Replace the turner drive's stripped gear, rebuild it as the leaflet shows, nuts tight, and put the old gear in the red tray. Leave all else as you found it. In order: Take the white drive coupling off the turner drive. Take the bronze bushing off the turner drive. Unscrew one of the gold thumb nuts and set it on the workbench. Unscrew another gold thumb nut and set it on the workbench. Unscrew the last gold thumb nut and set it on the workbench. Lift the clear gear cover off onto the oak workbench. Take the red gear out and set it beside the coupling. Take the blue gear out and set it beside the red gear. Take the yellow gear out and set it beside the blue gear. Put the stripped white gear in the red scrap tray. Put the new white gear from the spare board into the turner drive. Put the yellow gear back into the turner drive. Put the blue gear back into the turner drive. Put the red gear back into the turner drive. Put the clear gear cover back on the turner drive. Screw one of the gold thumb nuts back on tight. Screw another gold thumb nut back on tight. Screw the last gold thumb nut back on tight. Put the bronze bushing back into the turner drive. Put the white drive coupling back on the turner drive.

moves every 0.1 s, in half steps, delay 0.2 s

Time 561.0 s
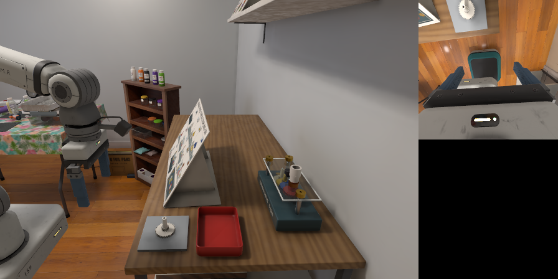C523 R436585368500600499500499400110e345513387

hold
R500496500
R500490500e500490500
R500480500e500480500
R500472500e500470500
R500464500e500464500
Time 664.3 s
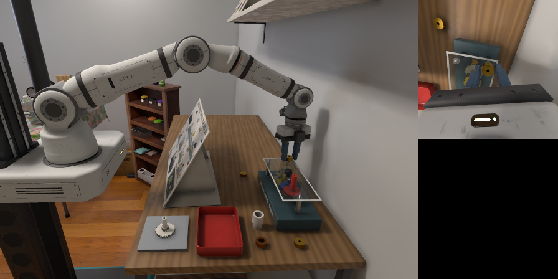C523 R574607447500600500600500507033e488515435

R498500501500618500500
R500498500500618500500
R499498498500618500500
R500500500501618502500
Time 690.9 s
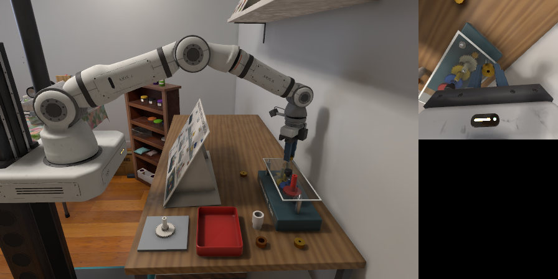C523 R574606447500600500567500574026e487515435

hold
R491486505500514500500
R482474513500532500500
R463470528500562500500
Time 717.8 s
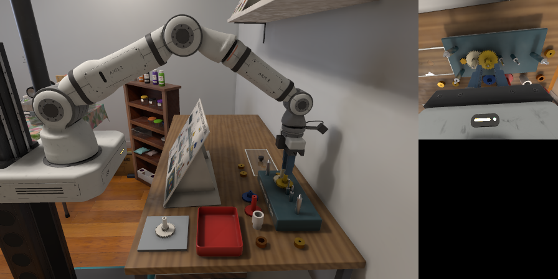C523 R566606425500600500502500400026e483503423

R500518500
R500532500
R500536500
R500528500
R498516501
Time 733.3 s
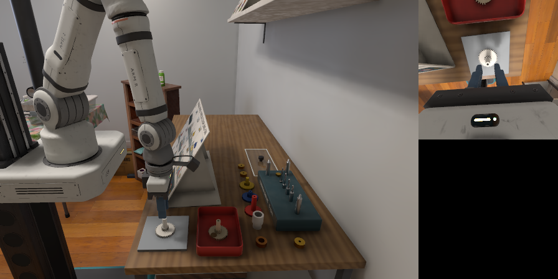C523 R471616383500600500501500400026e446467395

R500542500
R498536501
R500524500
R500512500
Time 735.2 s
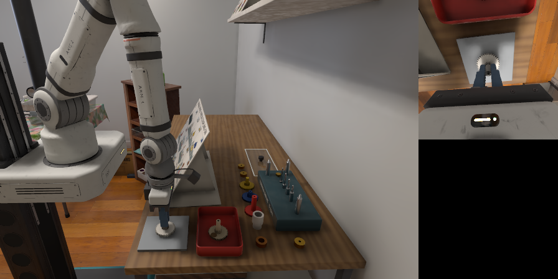C523 R471622383500600500501500400011e451472393

R514392508
R521394513
R536398519
R549406525
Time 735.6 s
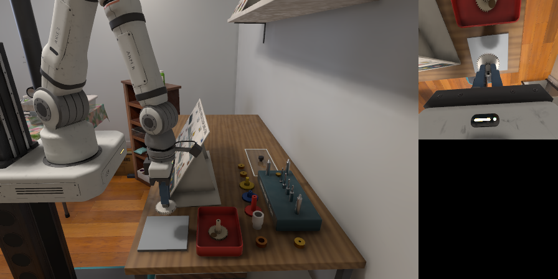C523 R474601385501600500501500400011e434459403

R566422534
R579440542
R591464549
R597484553
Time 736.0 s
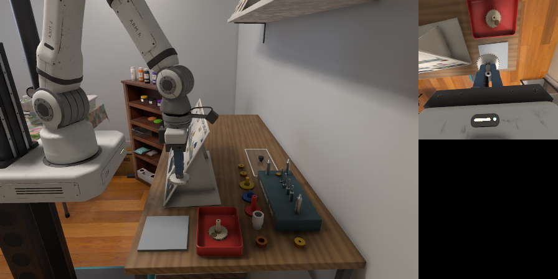C523 R484585391500600499501499400011e426455410

R600496553
R600500553
R600504553
R600506553
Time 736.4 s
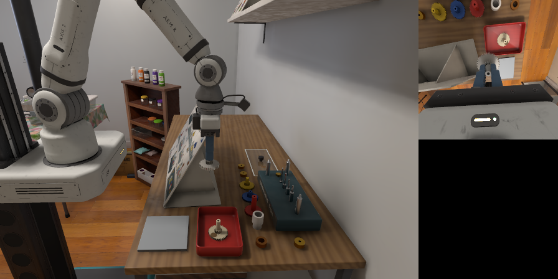C523 R504581401500600499501499400011e435458413

R600506553
R599508552
R597510553
R598512554
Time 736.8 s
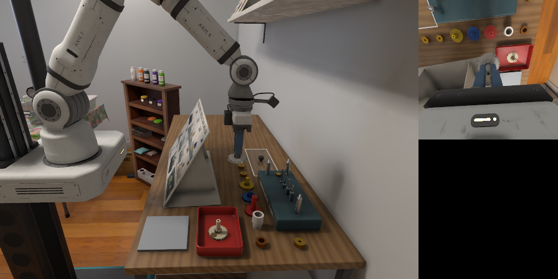C523 R528583414500600500501500400011e453468418

R598516554
R599522552500498500500
R596530551
R590538548
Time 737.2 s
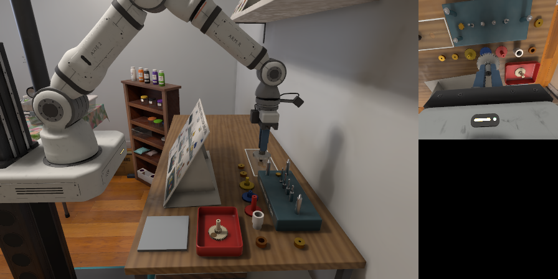C523 R546585424500600500501500400011e464477422

R573548539
R553552527
R529544514
R510532506
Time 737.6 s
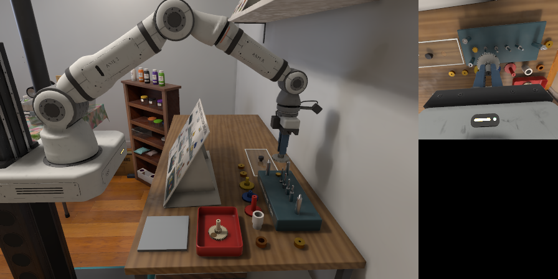C523 R563594433499600499502499400011e478494427

R502516499
hold
hold
hold
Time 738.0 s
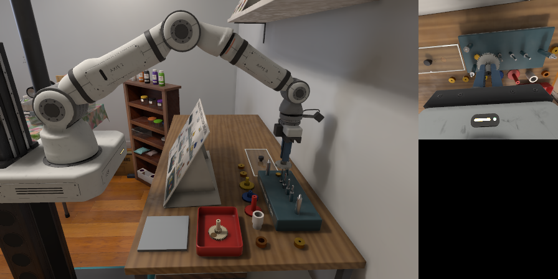C523 R566600434500600500502500400011e482501428

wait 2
R500508500
R500516500
R500516500
R500510500
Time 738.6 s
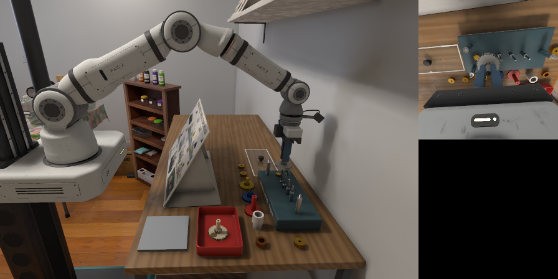C523 R566601434500600500502500400011e482501428

hold
hold
hold
hold
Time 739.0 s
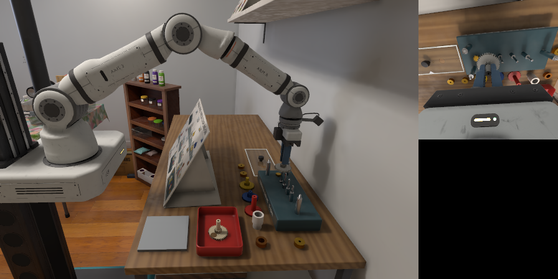C523 R566603434500600500502500400011e482502428

R500516500
R500532500
R502548499
R502548499
R502542499
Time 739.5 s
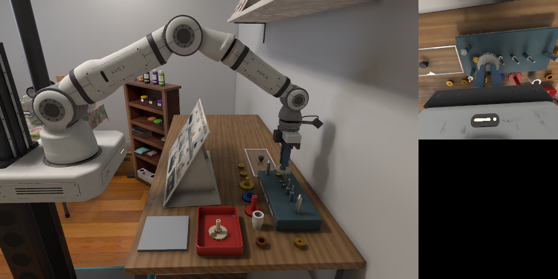C523 R566606434500600500502500400011e483504428

R502528499
R502514499
hold
hold
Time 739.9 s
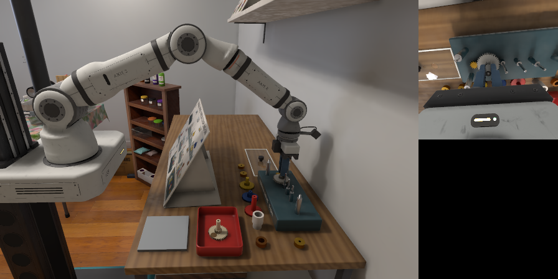C523 R565615434500600500502500400011e486509428

R502502499500500500515
hold
hold
hold
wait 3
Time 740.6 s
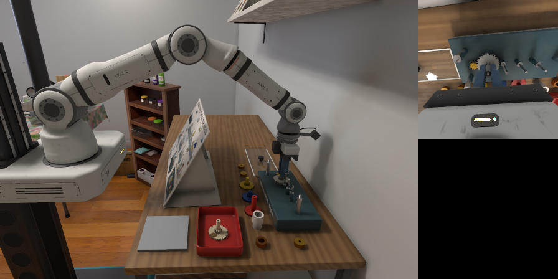C523 R566615434500600500502500400012e486509428

hold
hold
hold
R500482500
R498460501
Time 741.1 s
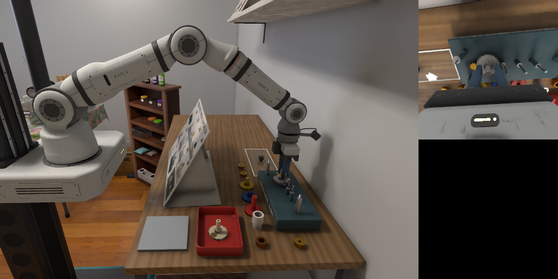C523 R566616434500600500502500400026e486509428

R496432500
R489418502502498499500
R473422506500492500500
R450442510500486500500
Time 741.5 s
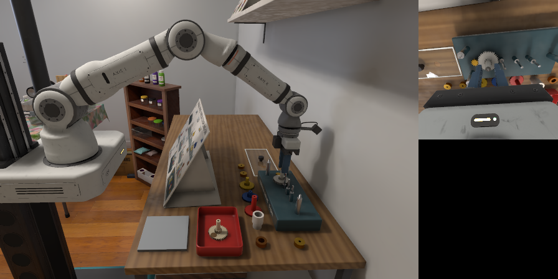C523 R566608434500600500502500400026e484505428

R425470518500482500500
R408496521500482500500
R408526521500492500500
R420552521499506503500
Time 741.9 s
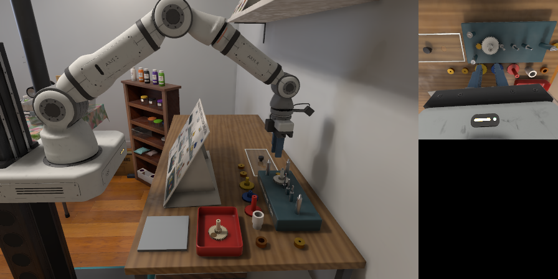C523 R556596436501600500510500401026e475490429

R442574519499516503500
R462586522500518500500
R481584520500514500500
R495570515500510500500
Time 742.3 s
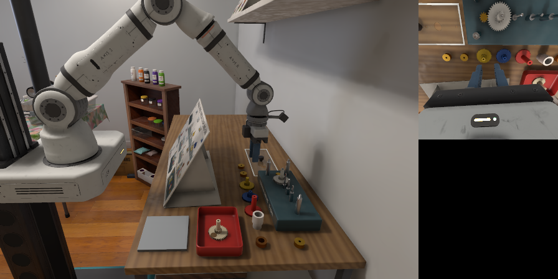C523 R540605441500600500509500400026e470485432

R501548509
R499530503
R500514500
hold
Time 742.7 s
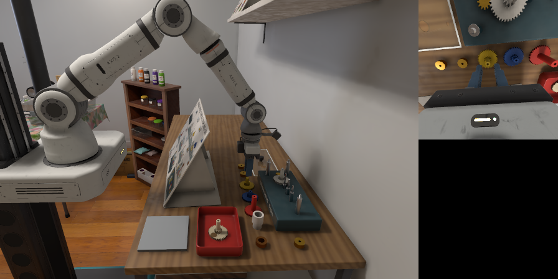C523 R537620444500600500502500400026e475492435

hold
hold
R500514500
R500530500
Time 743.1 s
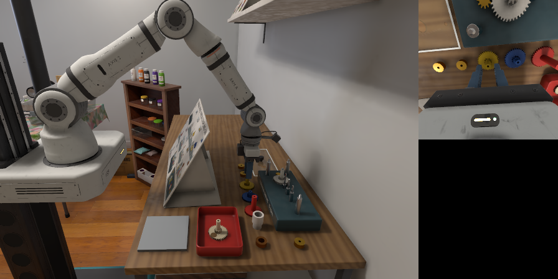C523 R537622444500600500502500400026e476493435

R500534500
R500524500
R498512501
hold
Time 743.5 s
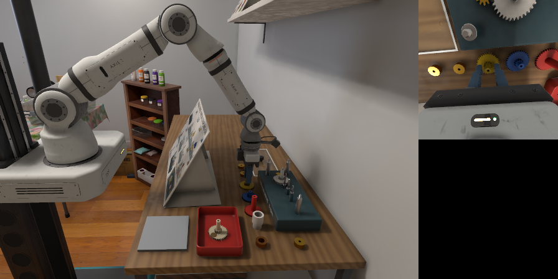C523 R538628444500600500502500400026e478496435

hold
hold
R500500500500500500474
hold
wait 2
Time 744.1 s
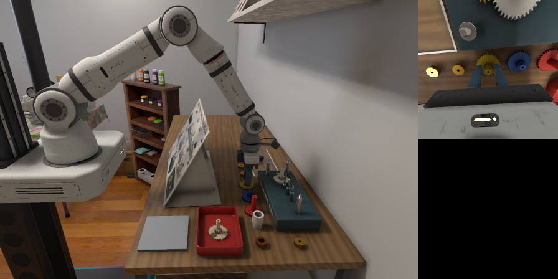C523 R537629444500600500502500400026e479497435

hold
hold
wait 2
R500480500
R502460499
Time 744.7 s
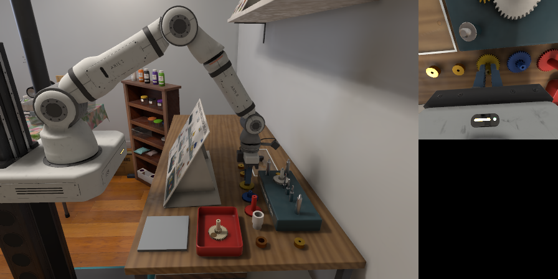C523 R537629444500600500502500400011e479498435

R506432494
R513414490
R525406483
R536410475
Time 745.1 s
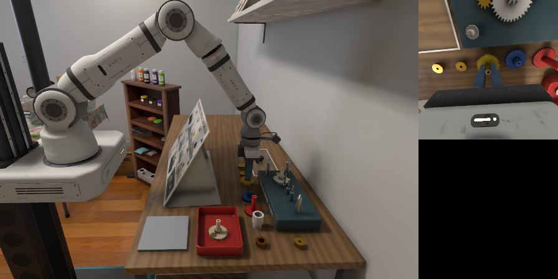C523 R538621444500600500502500400011e476493434

R555424464
R569440456
R579464448
R580482447
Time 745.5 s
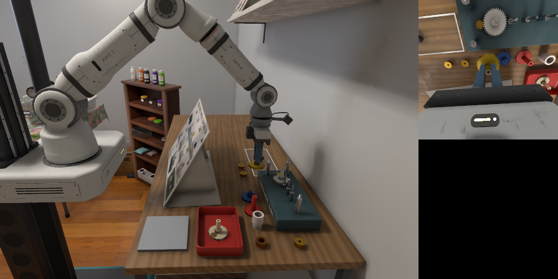C523 R547601438500600500502500400011e473488429

R570498453
R554506465
R532514479
R514516492
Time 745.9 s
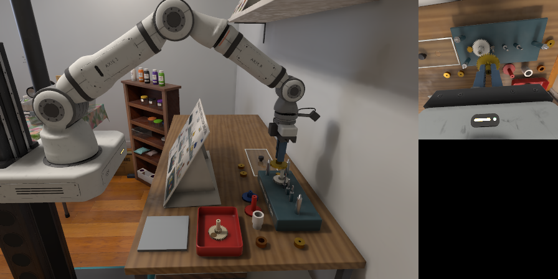C523 R563598427500600500501500400011e480498424

R503510498
hold
hold
hold
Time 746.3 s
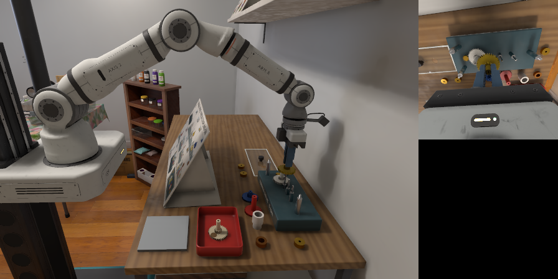C523 R566600425500600500501500400011e482500424

R500508500
R500516500
R500518500
R500510500
R500504500
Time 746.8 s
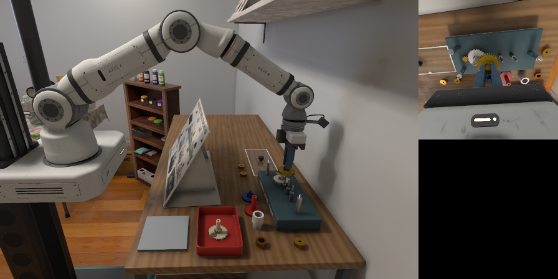C523 R566603425500600500501500400011e482502424

hold
hold
hold
R500512500
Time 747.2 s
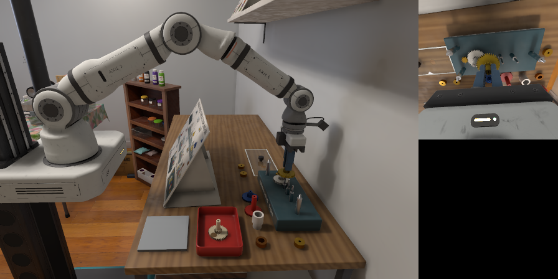C523 R566604425500600500501500400011e483502424

R500526500
R500540500
R500542500
R500534500
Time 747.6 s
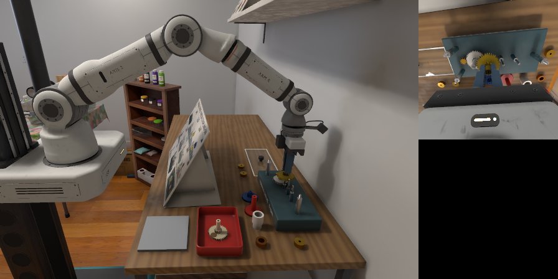C523 R566607425500600500501500400011e483503424

R500522500
R500508500
hold
hold
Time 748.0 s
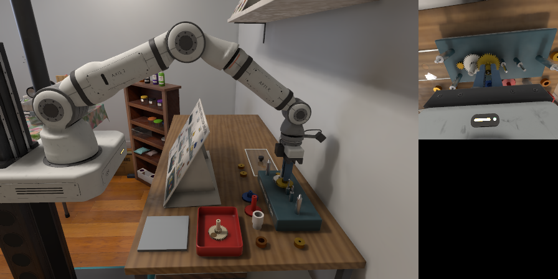C523 R566614425500600500501500400011e485507424

R500500500500500500515
hold
hold
hold
hold
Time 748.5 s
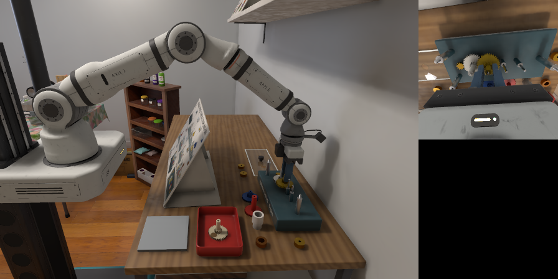C523 R566614425500600500501500400026e485507424

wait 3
R499478498
R497454499
R490428499
R478420501
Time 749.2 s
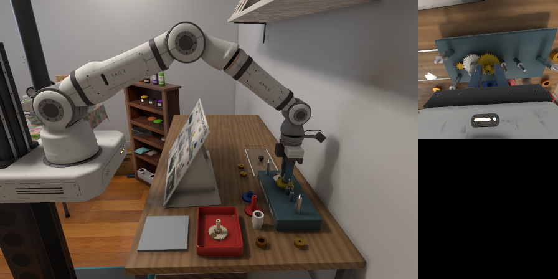C523 R566613425500600500501500400026e485507424

R453436502
R428468502
R410508501
R406538501
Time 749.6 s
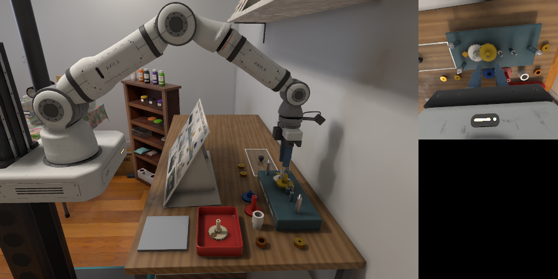C523 R559597425500600500501500400026e476491424

R418570501
R439588503
R464594502
R482586501
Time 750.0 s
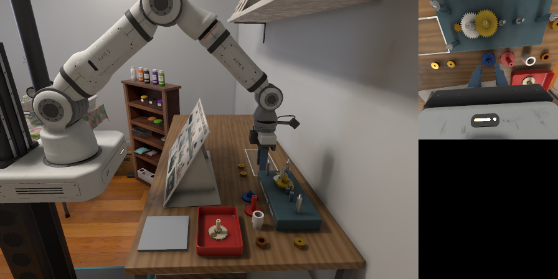C523 R541607426500600500502500400026e472487424

R493562500
R497538499
R499516498
hold
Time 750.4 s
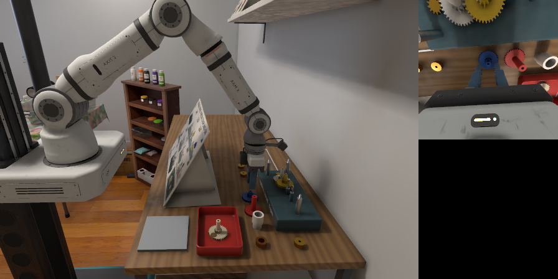C523 R538623426500600500502500400026e477493424

hold
hold
R500510500
R498522501
R498524501
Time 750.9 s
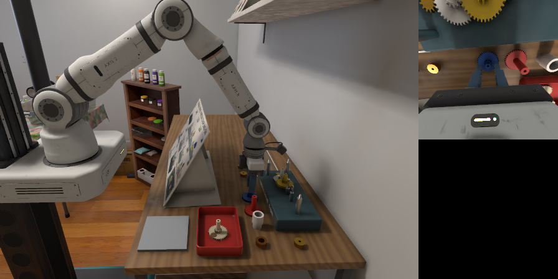C523 R538625426500600500502500400026e478494424

R501518502
hold
R500502500
hold
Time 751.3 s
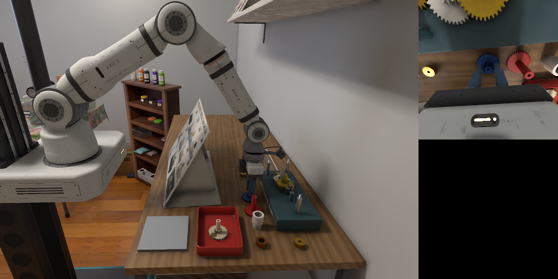C523 R537629426500600500502500400026e479497424

hold
R500500500500500500474
hold
hold
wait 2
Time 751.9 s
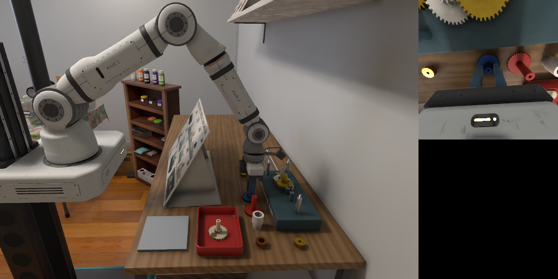C523 R538629426500600500502500400017e480497424

hold
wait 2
R500480500
R502458499
R505428497
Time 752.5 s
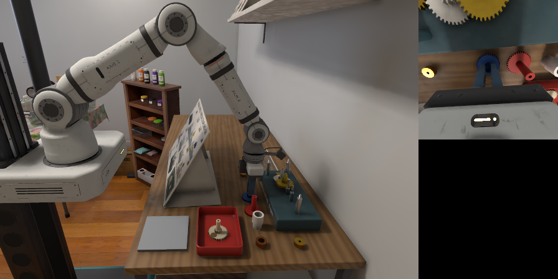C523 R538629426500600500502500400011e480497424

R509410495
R521398493
R533400490
R553412484
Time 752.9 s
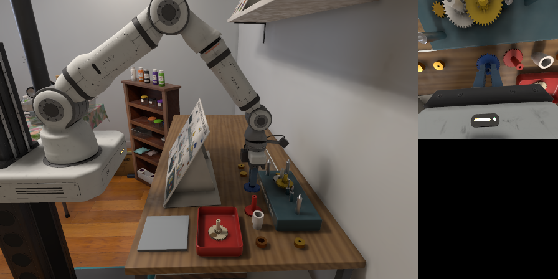C523 R539613425500600500502500400011e472487424

R569428476
R584454470
R590478469
R578508476
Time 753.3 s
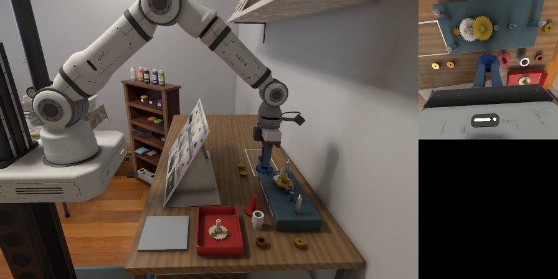C523 R551596421500600500502500400011e473488421

R555528483
R529534490
R510526497
R500514500
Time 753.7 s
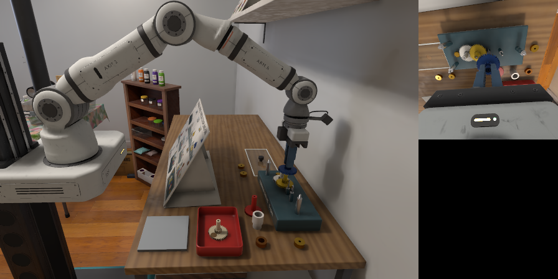C523 R565598416500600500501500400011e481500419

hold
hold
hold
R500508500
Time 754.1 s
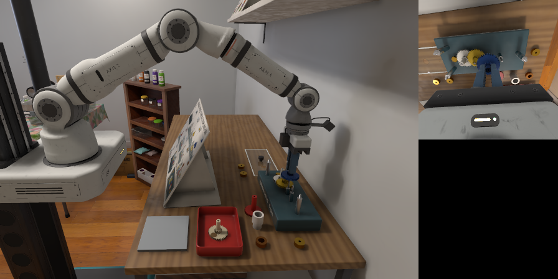C523 R566601416500600500501500400011e482501419

R500518500
R500518500
R500510500
R500504500
hold
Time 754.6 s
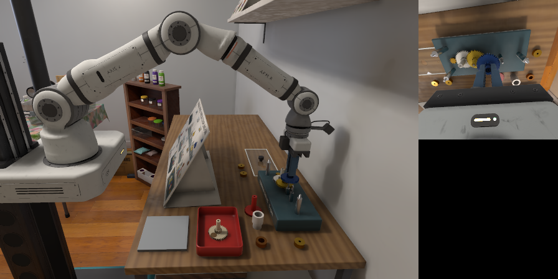C523 R566604416500600500501500400011e483502419

hold
hold
R500518500
R500536500
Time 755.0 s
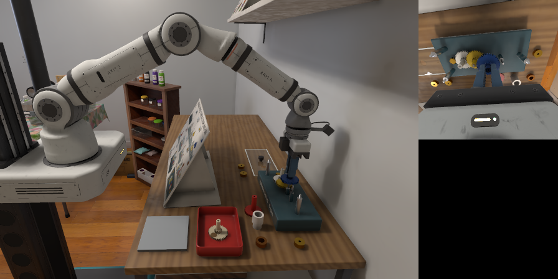C523 R566604416500600500501500400011e483503419

R500540500
R500530500
R500516500
hold
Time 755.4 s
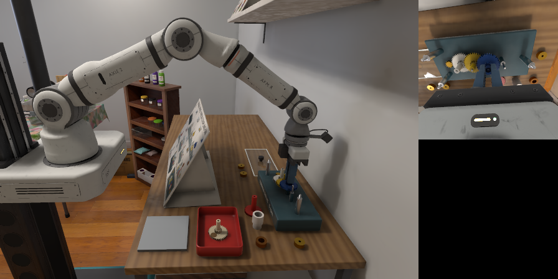C523 R566610416500600500502500400011e484505419

hold
R500500500500500500519
hold
hold
hold
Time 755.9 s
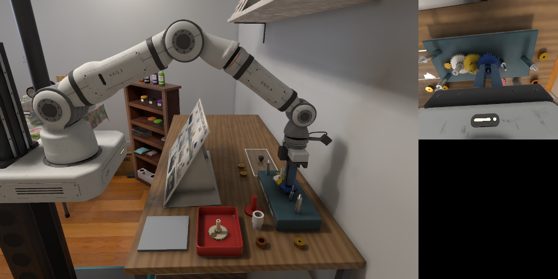C523 R566612416500600500502500400017e485506419

hold
hold
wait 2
R500480500
R496458498
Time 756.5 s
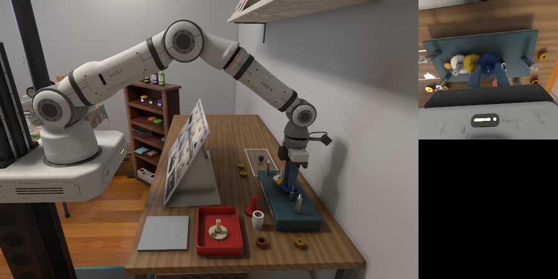C523 R566612416500600500502500400030e485507419

R481442495
R461442488
R433462481
R411490473
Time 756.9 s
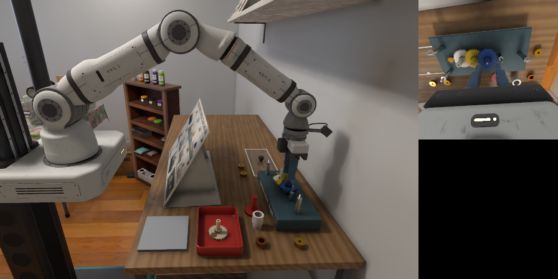C523 R563603416500600500501500400030e482501419

R400522470
R405542471
R431560480
R458568487
